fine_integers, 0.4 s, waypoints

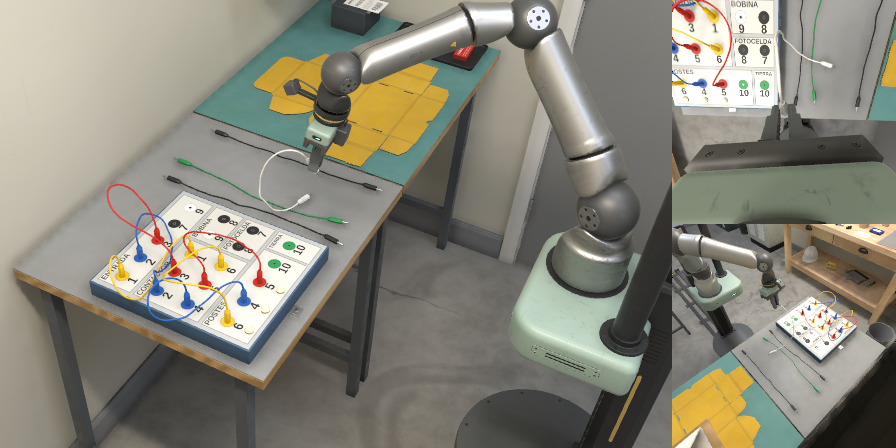R 592 143 228, 19 2 -98, 11 -99 0, 10. Camera -1 1363 1284, 30 -68 -67, -89 -45 6
59243,14277,22840,-31122,-1739,-2969,1039

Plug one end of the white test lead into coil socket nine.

73058,22726,19083,-30645,-864,-6411,0
